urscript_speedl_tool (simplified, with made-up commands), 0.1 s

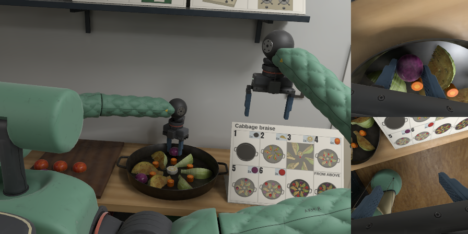R 300 326 915, 0 100 0, 100 0 -9, 110. L 30 666 1295, 0 100 0, 83 0 -55, 49. Camera 705, 2 36 93, 100 -5 0

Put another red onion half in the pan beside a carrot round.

right: speedl(in_tool([-0.005, -0.002, -0.003, 0.00, 0.00, 0.00]), a=5)
right: rq_move(0)
left: speedl(in_tool([-0.002, 0.003, 0.058, 0.00, 0.00, 0.00]), a=5)
left: rq_move(157)
